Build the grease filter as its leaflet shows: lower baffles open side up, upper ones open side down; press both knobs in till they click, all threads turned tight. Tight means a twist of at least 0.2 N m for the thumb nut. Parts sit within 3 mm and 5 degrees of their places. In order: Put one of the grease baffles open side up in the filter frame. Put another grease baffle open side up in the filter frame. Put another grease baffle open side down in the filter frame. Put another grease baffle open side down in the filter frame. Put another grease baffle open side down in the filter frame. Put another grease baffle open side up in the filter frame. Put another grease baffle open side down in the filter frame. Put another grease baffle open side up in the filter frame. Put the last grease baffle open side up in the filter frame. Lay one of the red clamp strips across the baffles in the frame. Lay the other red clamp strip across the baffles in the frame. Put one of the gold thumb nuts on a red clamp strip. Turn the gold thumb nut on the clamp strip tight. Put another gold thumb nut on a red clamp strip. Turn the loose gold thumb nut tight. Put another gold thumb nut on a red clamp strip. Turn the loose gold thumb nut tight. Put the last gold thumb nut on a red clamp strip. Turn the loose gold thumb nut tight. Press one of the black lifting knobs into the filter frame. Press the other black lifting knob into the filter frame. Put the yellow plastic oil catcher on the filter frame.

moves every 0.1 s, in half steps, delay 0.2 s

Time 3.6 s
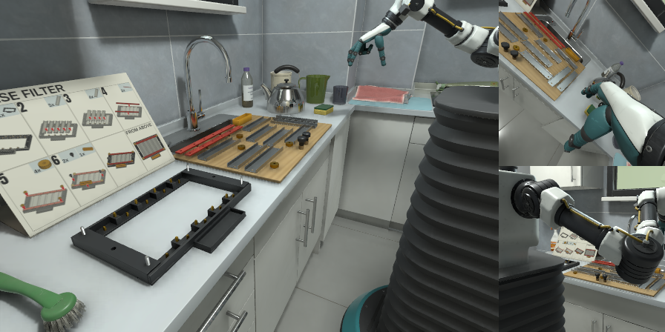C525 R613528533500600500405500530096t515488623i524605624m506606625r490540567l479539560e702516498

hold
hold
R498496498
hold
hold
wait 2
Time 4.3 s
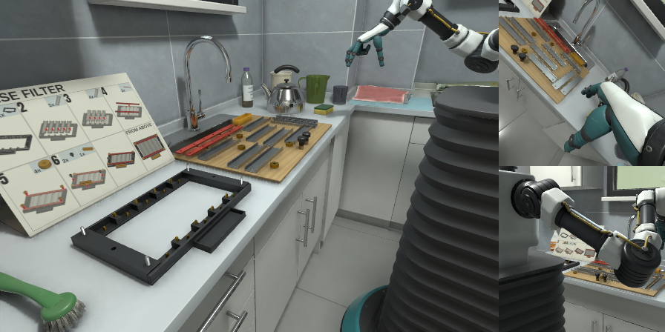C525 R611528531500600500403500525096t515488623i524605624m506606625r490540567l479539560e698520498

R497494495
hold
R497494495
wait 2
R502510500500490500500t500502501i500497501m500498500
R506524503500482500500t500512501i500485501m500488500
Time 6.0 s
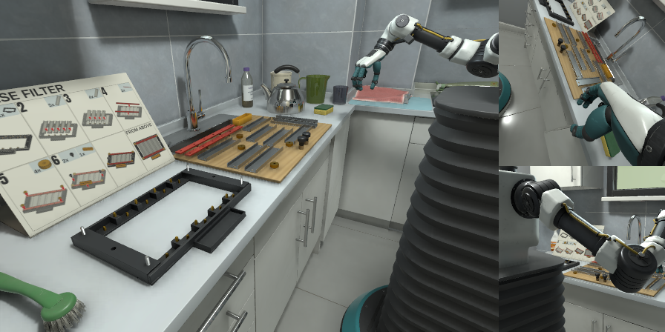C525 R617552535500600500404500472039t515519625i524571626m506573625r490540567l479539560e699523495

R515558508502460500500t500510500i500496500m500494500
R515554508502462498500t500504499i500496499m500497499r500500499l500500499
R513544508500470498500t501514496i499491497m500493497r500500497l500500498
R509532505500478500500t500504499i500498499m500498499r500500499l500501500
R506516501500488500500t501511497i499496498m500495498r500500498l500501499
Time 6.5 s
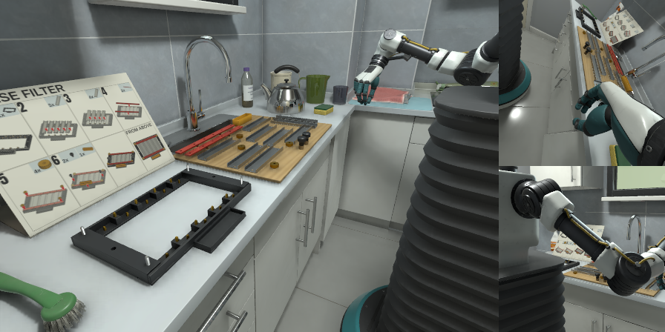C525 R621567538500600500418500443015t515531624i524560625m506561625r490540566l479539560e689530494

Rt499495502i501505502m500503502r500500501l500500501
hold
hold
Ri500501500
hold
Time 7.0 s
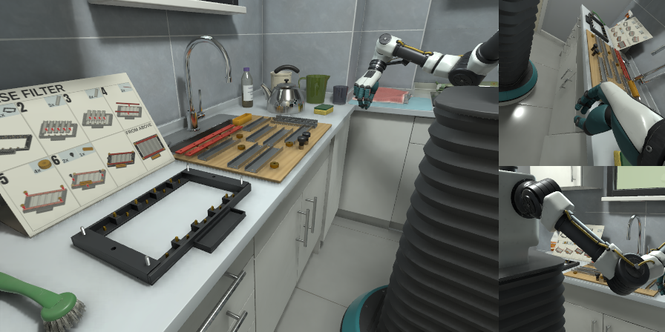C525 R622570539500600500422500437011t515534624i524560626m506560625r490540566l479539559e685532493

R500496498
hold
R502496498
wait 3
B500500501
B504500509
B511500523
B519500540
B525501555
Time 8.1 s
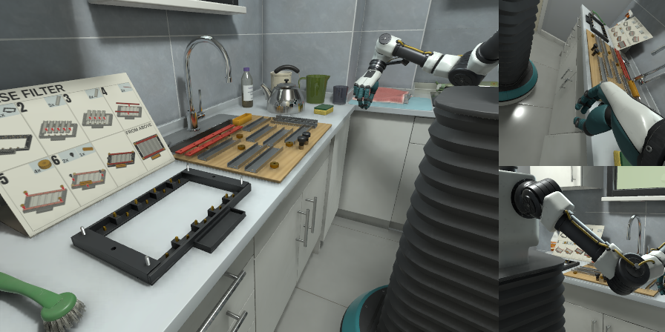C525 R621570539500600500423500437013t515533624i524560625m506560626r490540566l479539560e684532494

B530502565
B532502569
B532502570
B530502567
B526501559
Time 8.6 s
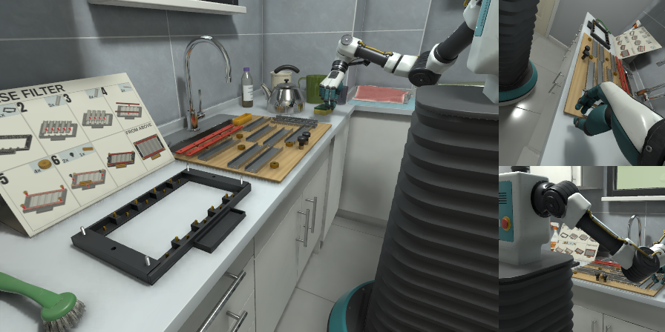C525 R581570538500600500437500423013t515533624i524560625m506560626r490540566l479539560e652532507

B520500545
B513500528
R506494497 B506500512
hold
hold
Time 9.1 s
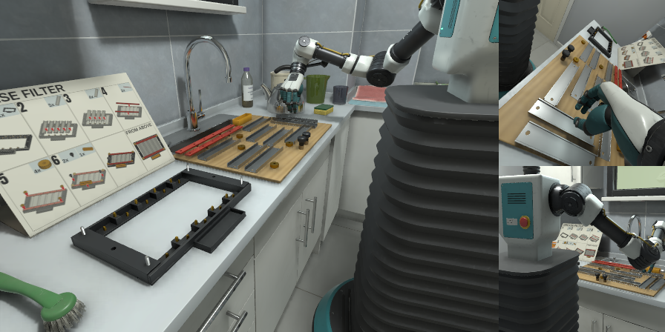C525 R545570531501600500452500412013t515533624i524560625m506560626r490540566l479539560e622532513

hold
hold
hold
hold
hold
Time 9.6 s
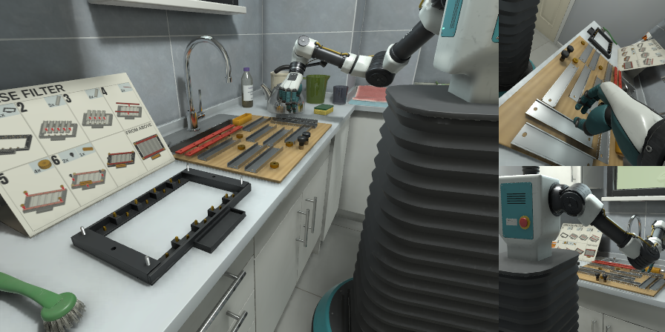C525 R545570530500600500452500412013t515533624i524560625m506560626r490540566l479539560e620532513

R502500498
R500518498
R500538498
R501552496
R501552496
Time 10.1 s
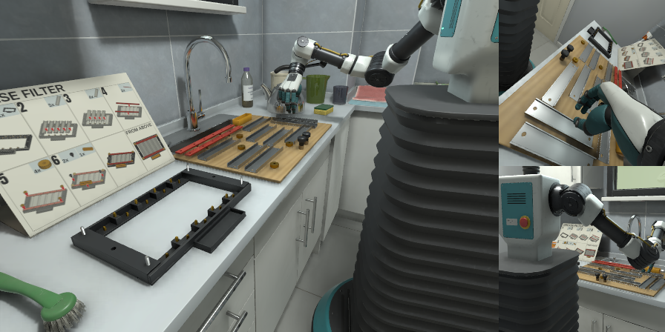C525 R545571531500600500452500412013t515533624i524560625m506560626r490540566l479539560e620532513

R500544498
R500530498
R500516498
hold
hold
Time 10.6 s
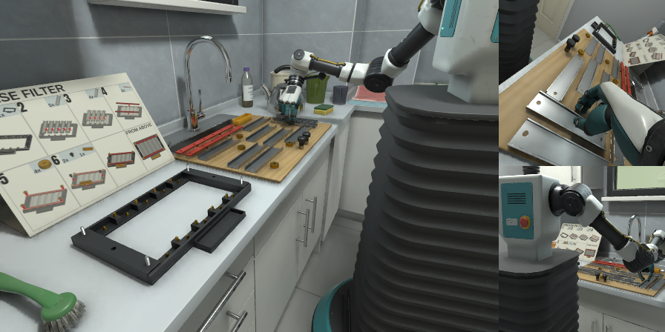C525 R545583531500600500452500412013t515533624i524560625m506560626r490540566l479539560e618536509

hold
Rt500505500i500495500m500495500
hold
Rt500506500i500495500m500494500
Rt500506500i500495500m500494500
Rt500505500i500495500
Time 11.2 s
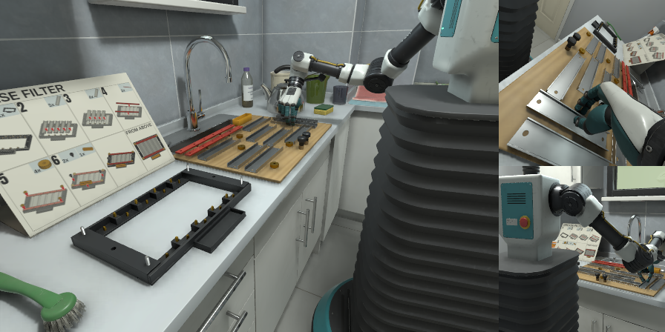C525 R544584531500600500452500412007t515535625i524557625m506557626r490540566l479539560e618536508

Rt500503499i499498500m500498499
Rt501508497i499497498m500496497r500500499l500500499
Rt501508496r500500497l501500498
Rt501512496i499494498m500493497l501500497
Rr500500497
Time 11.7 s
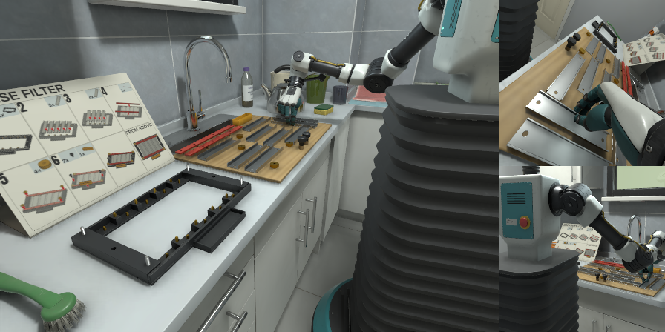C525 R544584531500600500452500412000t515539625i524553626m506553626r490540566l478539559e618536508

Rt501512497i498493498m499492497r500500497l501500497
Rt501514496
Rt501515495i498493497m499492496r500500497l500501498
R502494498t502516494i499492497m499491496l500501498
R500478498t502517494r500501498
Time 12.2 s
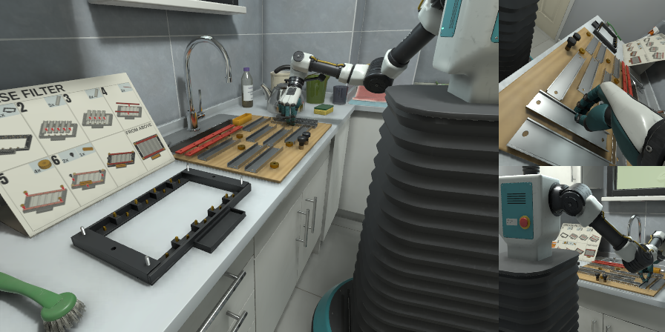C525 R544584531500600500452500412000t515540625i523553625m506552626r490540561l479539555e618536508

R500458498t502518493i498491497m499490495r500501498l500501498
R495434493
R486424482502502500500
R464440457502504500500r500501498l500501499
R440466433502506498500
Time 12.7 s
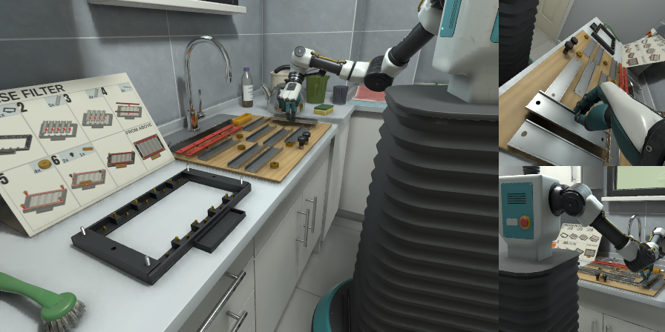C525 R544578530500600500452500412000t515540625i524552626m507552626r490541558l479541552e619535510

R423488417502506498500
R417492414502508498500r499501499
R419496414502508498500
R421496417502508498500
R423496417502508498500
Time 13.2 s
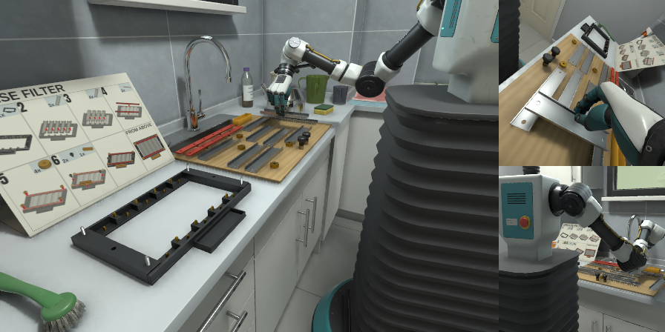C525 R530570516501600502448502414000t515540625i524552626m508552626r490542556l478542551e607540501

R423494417504508501500
R425496417504506501500
R428496422504506501500
R440496435502506498500
R456494452
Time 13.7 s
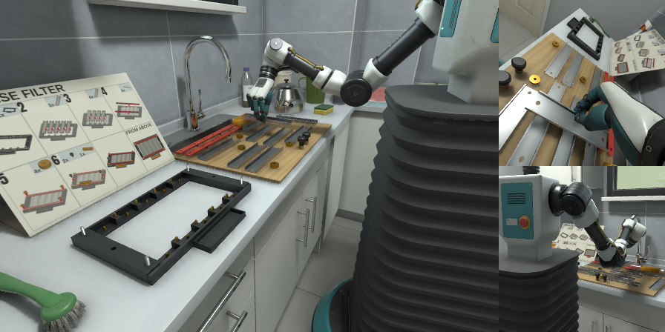C525 R511570497502600503443504418000t515540625i524552626m508552626r490542556l478542551e588543482

R479496475
R493496489
hold
hold
B500503501
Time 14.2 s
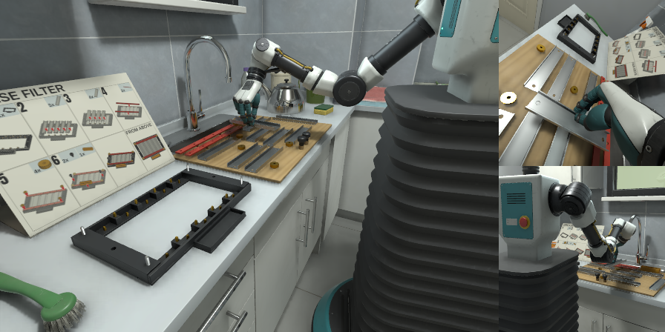C525 R502570487503600504441505419000t515540625i524552626m508552626r490542556l478542551e580540473

B501511503
B502523506
Ri498493497r500501500l500500499 B503536510
B504547513
B504556515
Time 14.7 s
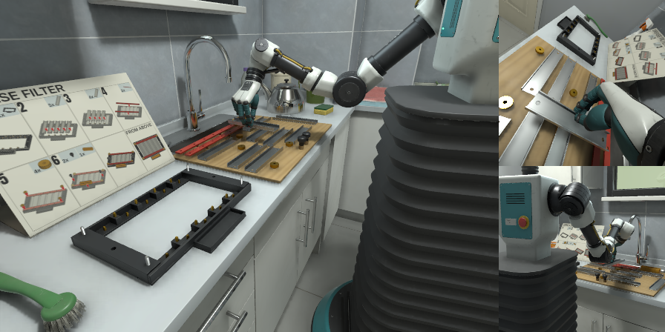C525 R500570483503600504442505419000t515540625i524552626m508552626r490542556l478542551e578540468

B504563517
B505566519
B505566519
B505566519
B504563517
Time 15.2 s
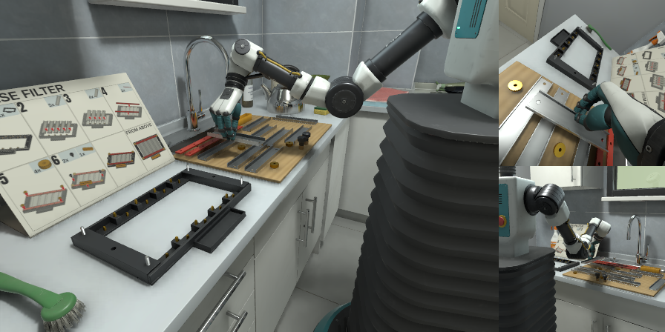C525 R485570447503600504446505416000t515540625i524552626m508552626r490543556l478542551e564541437

B504556516
B503548513
B503537510
B502525507
B501513504
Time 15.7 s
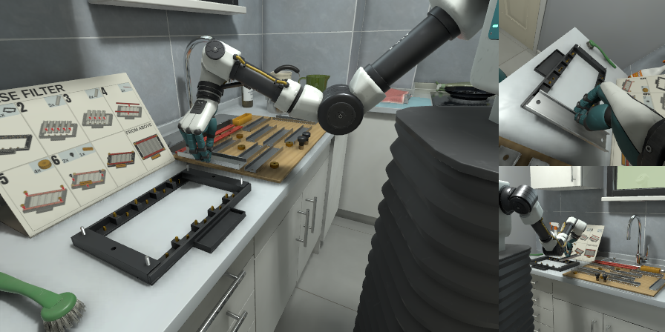C525 R472570409503600505452506413000t515540625i524552626m508552626r490543556l478542551e552541405

hold
Rt502518493m498489494
hold
hold
hold
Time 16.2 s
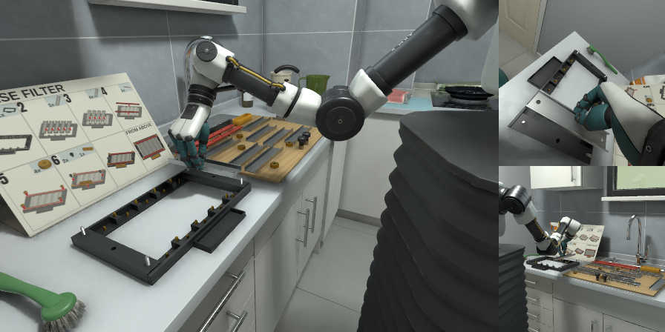C525 R470570402503600505453505412000t515540625i524552626m508552626r490543556l478542551e550541398

hold
hold
hold
R500520498496498501500
R501542494492498503500
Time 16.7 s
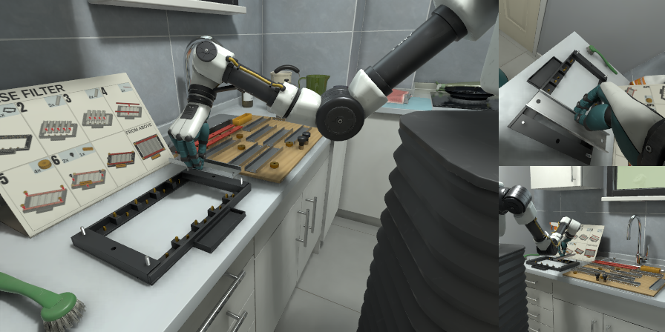C525 R470570401503600505453505412000t516540625i524552626m509552626r490543556l478542551e549540398

R501558494491498505500
R501554496495498505500
R501544496
R500530498
R500520498500500500500
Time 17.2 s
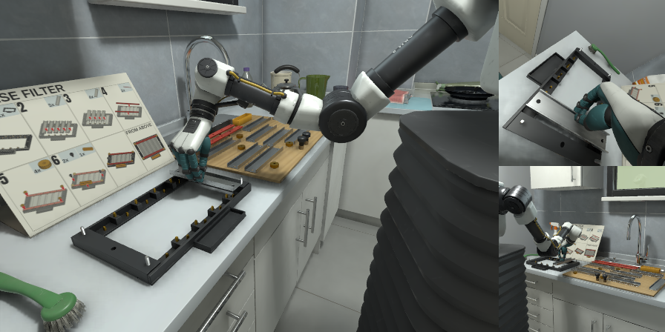C525 R470580401500600500454500411000t516540625i524552626m509552626r490543556l478542551e552542399

R502514498
R502508498
hold
hold
Rt502514495i499495498m497491495
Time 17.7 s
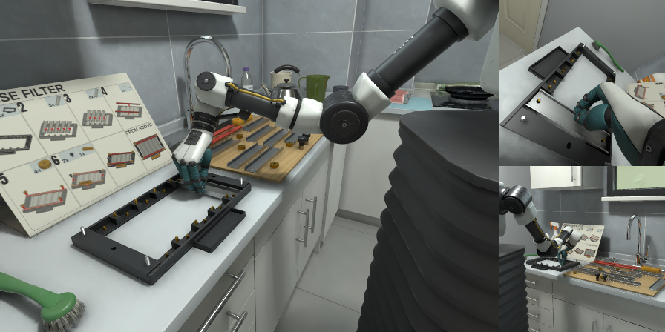C525 R470586401500600499454499411000t516540625i524552626m509552626r490543556l478542551e552543398

Rt501505499i500498500m499497499
Rt500499500i500501500m500501500
Rt500497500i500503500m501503500
Rt500495500i500506500m501505500
Rt500493499i500508500m500508499r500498503l501499504
Rt499493499i500504499m499506499r500499503l500499503
Rm498503499r500498507l501498506
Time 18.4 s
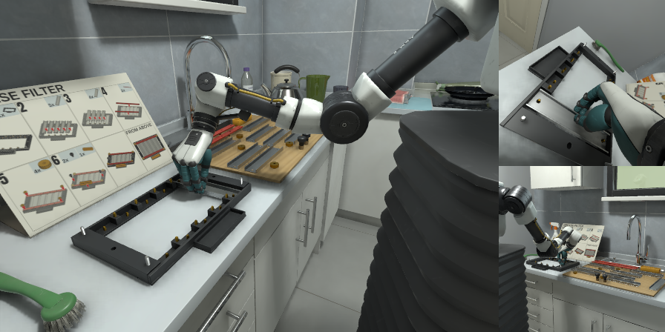C525 R470586401500600499454499411003t516537625i524556626m509555626r490543556l478542551e552543398

Rt499497500m498500500r500500504l500499503
Rr500500504
Rr500500502l500500502
Rt500500501m500499500r500500502
Rt500501500r500500502
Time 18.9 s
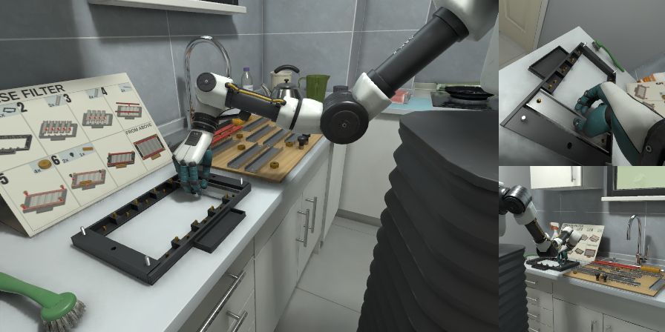C525 R470586401500600499454499411014t515531624i524559625m506560625r490541563l478540556e552543398

Rt500501500l501500502
R502484498t500485500i500514501m500514501r500499501
R502462498t500479499i500517500m500517500
R504436503500502500500t500485500r500499501
R506414513500506500500t500496500
R515420536500516500500t500503500
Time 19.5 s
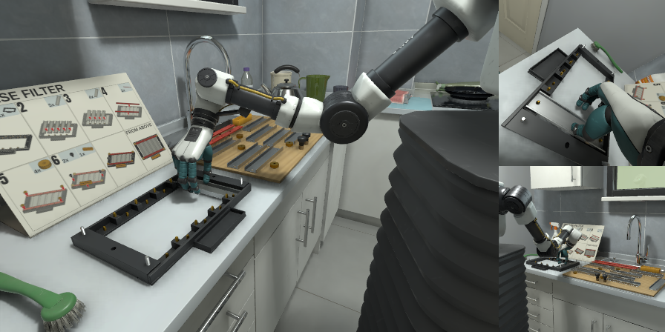C525 R470582401500600499454499411042t515516624i524573625m507573625r490540566l479539559e552543399

R528450564500528500500
R539482584500538500500
R542496593500540500500
R540496592500542500500
R540498592500540500500
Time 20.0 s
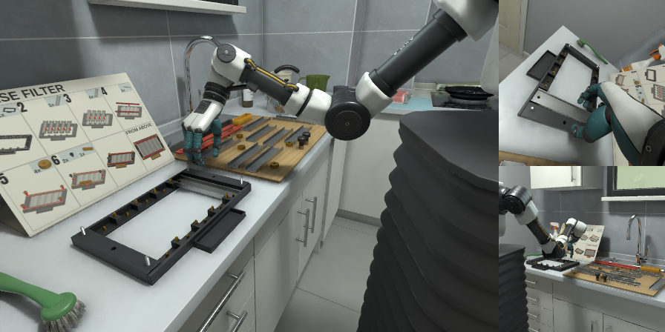C525 R475570414500600500438499422044t515517624i524576625m507576625r490540566l479539560e558544408

R540498592500540500500
R540498592500540500500
R540496592500542500500
R540496592500542500500
R540496592500542500500
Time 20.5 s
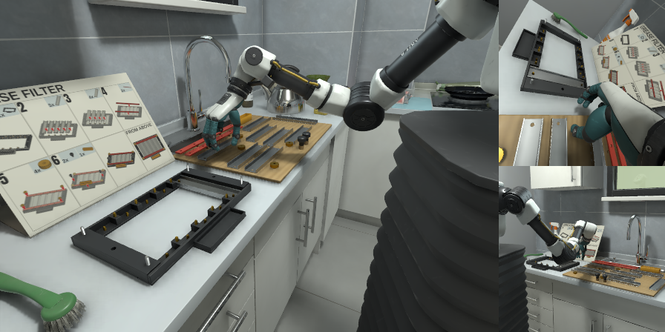C525 R484570437500600499415499447044t515517624i524576625m506576625r490540566l479539560e574544426

R540496592502540500500
R540496592502540500500
R540498592502540500500
R540498592500542500500
R538498592500540500500
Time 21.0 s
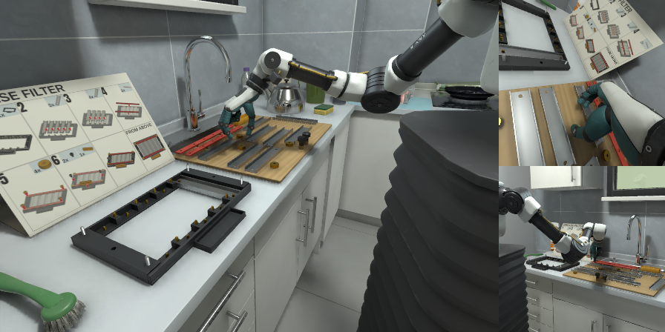C525 R494570459500600500402500479044t515517624i524576625m506576625r490540566l479539560e590537441

R538496592500540500500
R540496592502542500500
R540496590502542500500
R540496592502540498500
R538496592500540498500
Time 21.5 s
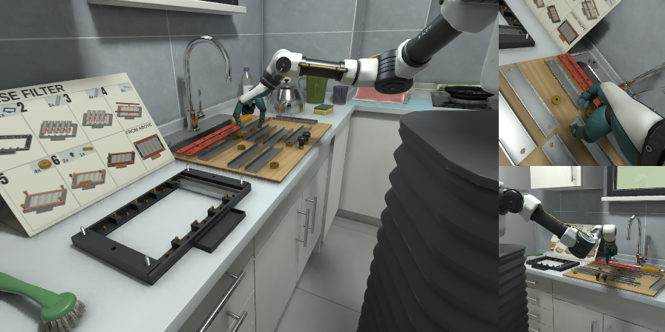C525 R503570482499600500401499513044t515517624i524576625m506576625r490540566l479539560e601527451

R538496590500540500500
R534498579500536500500
R528498562502528500500
R517496539502518500500
hold
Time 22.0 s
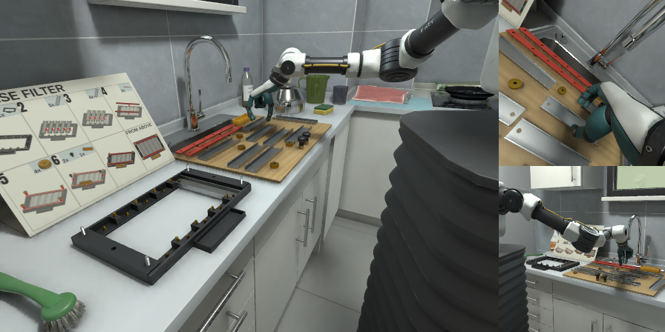C525 R511570503500600499410500543044t515517624i524576625m506576625r490540566l479539560e605520455

hold
hold
hold
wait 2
R501518496
R501540496
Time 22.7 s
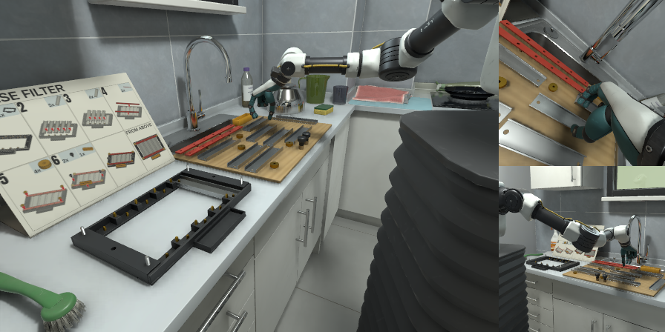C525 R513570507500600500412500548044t515517624i524576625m506576625r490540566l479539560e605519455

R501556494
R501554496
R501544496
R500532498
R500516498
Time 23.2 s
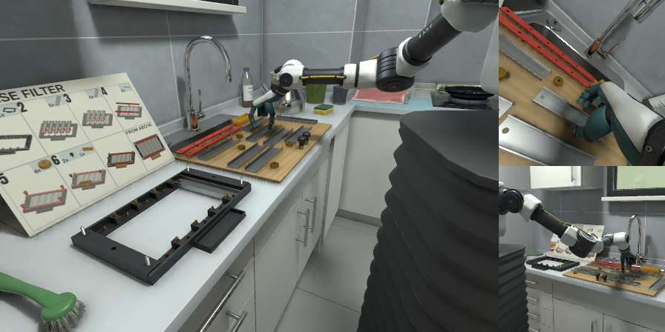C525 R513581506500600500412500548044t515517624i524576625m506576625r490540566l479539560e602525451

hold
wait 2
Rt500505500i500496500m500495500
hold
Ri500496500
Rt500503500i500496500m500495500
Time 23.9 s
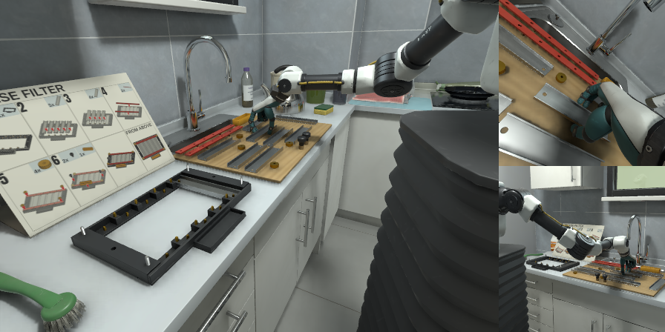C525 R513584506500600500412500548043t515518624i524576625m506575625r490540566l479539560e600528449

Rt500498500m500501500
Rt500499500i500501500m499500500
Rt501507499i499499500m500498499r500500499l500500499
Rt501514498i499495499m500493498r500500497l500500497
Rt501518497i499492499m500491498l501500497
Rt501515497r500500497
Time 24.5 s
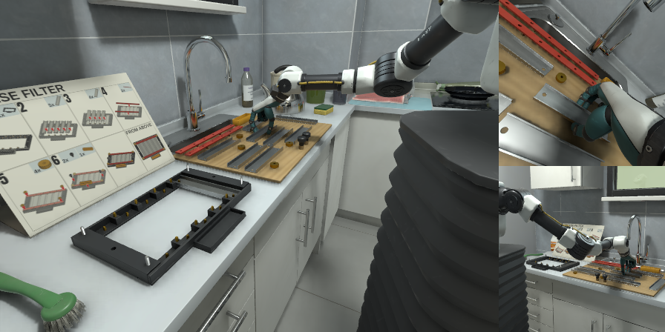C525 R513584506500600500412500548035t515521624i524572625m506572625r490540566l479539559e600528449

Rt501516496i499491498m499490497r500500497l501501498
Rl501500498
Rr500500497l500500498
Rm500491497r500500497l500500498
hold
R503492496r500501497l500501498
R502476498
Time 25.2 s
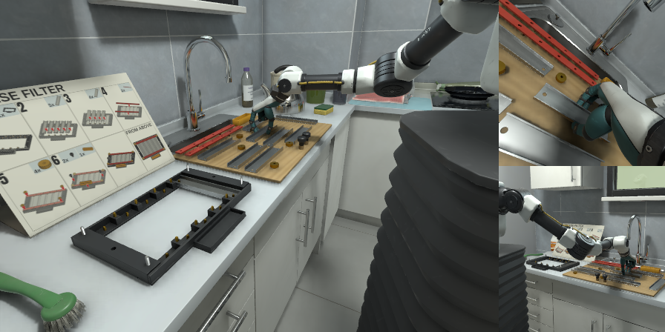C525 R513584506500600500412500548033t515522624i524570625m506570625r490540560l479540554e600528449

R501454496
R497430490500496500500r500501499l500501499
R491420475500490498500
R479438447500480498500
R467466417500468500500r500501499
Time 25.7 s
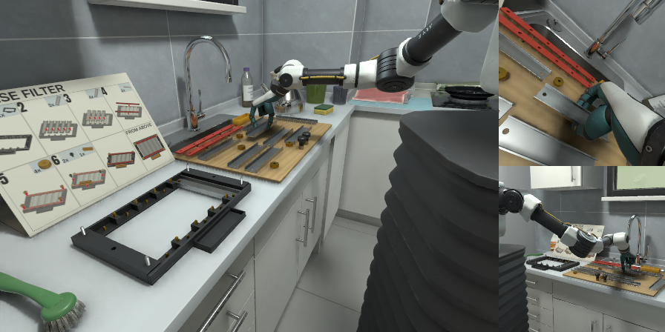C525 R512578506500600500412500547033t515522624i524570625m506570625r490541557l478541552e603524452

R461490398498462500500
R458496393500458500500
R458496393500458500500
R458496393500458500500
R458494395498460500500
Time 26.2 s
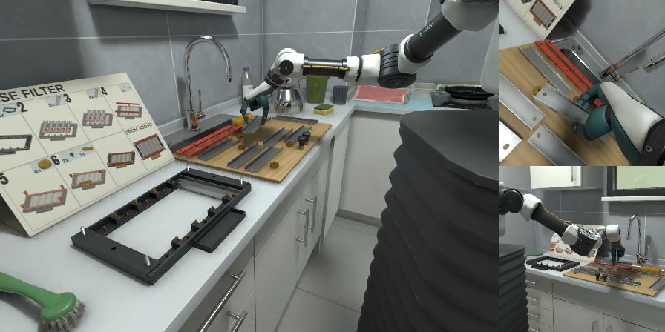C525 R505570488501600500403500524033t515522624i524570625m506570625r490542556l478542551e603524452

R458496395498460500500
R458496395500460500500
R458496395500458502500
R457496397500458500500
R458496395500460500500
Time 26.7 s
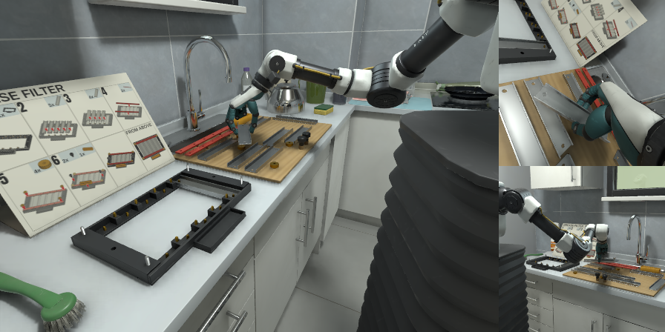C525 R495570463501600500400501491033t515522624i524570625m506570625r490542556l478542551e593535443

R460496396500460500500
R460496396498460500500
R460496396498458500500
R458496395500460500500
R460496396500460500500
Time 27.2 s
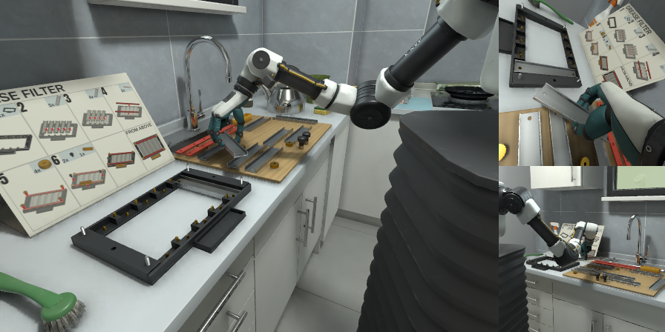C525 R485570439500600501409500458033t515522624i524570625m506570625r490542556l478542551e578544427

R460496396500460500500
R460494396500460500500
R458494395500460500500
R459494398500460500500
R463496404500462500500
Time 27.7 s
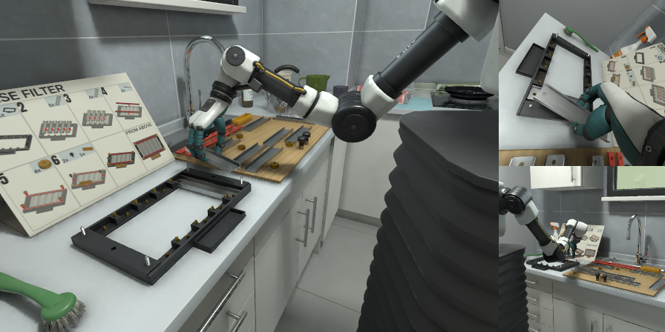C525 R474570415500600500428500430033t515522624i524570625m506570625r490542556l478542551e561546408

R470496421500470502500
R478496440500478502500
R488496466500488500500
R498494486500494500500
R503496496
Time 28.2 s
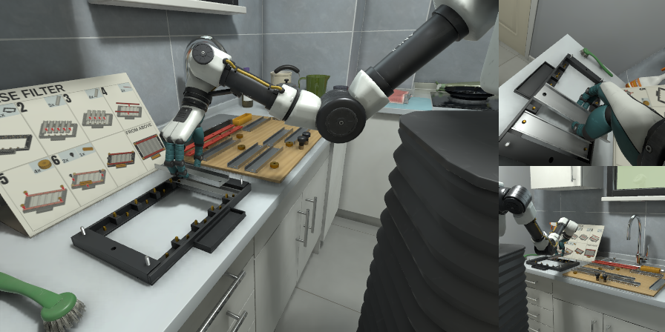C525 R466570394500600500450500413033t515522624i524570625m506570625r490542556l478542551e548540393

hold
Rt500517496i500493498r499501499l500500499
R500510498
R500532498
R502552498
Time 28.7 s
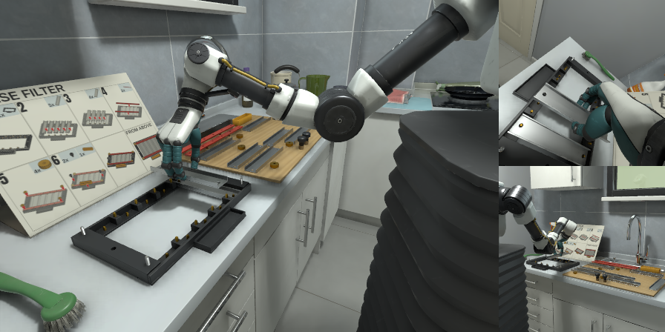C525 R465570392500600500453500412033t515522624i524570625m506570625r490542556l478542551e547539392

R502560498
R502554498
R502538498
R503524496
R503516496
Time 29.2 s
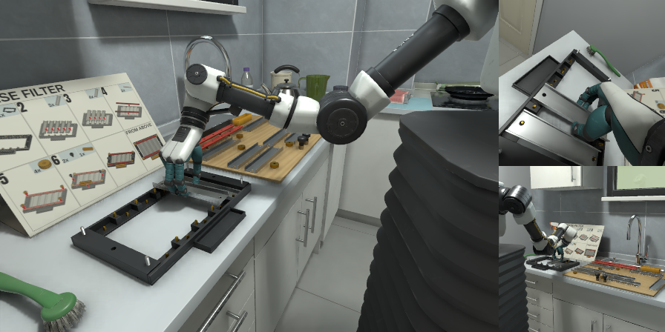C525 R465582393500600500453500412033t514522624i524570625m506570625r490543555l478542551e548541392

R500512498
R500506498
hold
hold
R502498498t501513497i499495499m500493498
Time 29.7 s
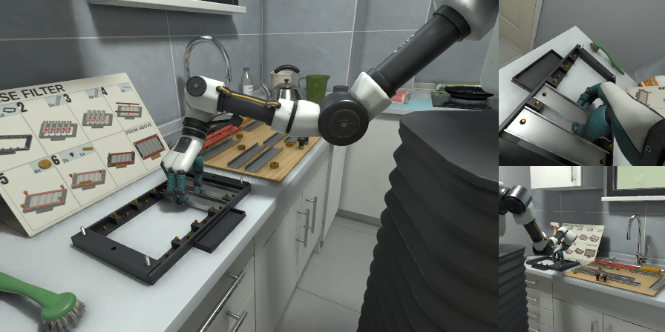C525 R465586392500600500453500412033t514522624i524570625m506570625r490543555l478542551e549541392

Rt500504500i500498500m500498500
Rt500499500i500501500m500501500
Rt500497500i500503500m500503500
Ri500503500m500503500
hold
R502492498t500499500m500502500r500499502l500499501
R502474498
R500450500
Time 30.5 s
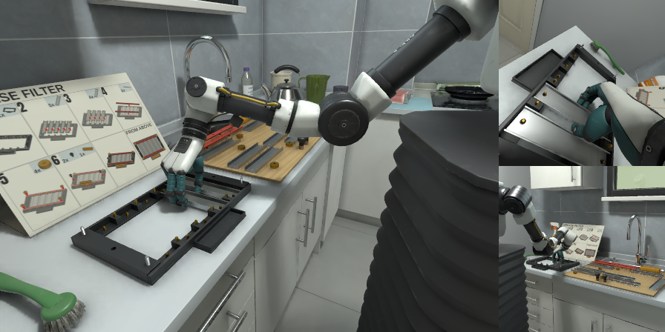C525 R465587392500600500453500412039t514519624i524574625m506574625r490543555l478542551e549541392

R499420504500504500500i500501500r500500502l501500503
R499406510500510500500r500499506l501499503
R497428524500520500500i499501500l501499506
R495464538500532500500t501500500
R493490550500538500500r500500502
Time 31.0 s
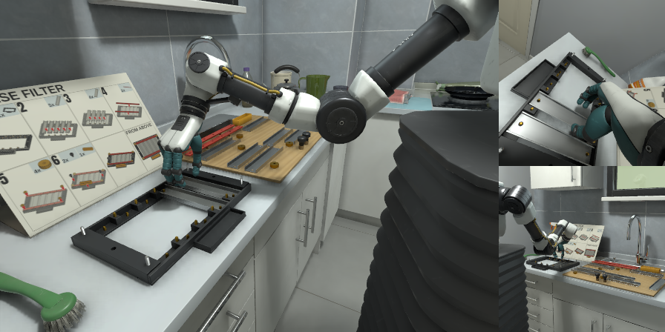C525 R465572394500600500449500414041t514519624i524575625m506575625r490541561l478540554e548540393

R493496552500540500500r500500502l500500502
R491496551500540500500r500500502
R493496552500542500500
R493498550500540500500r500499501l501500501
R493498552502540500500
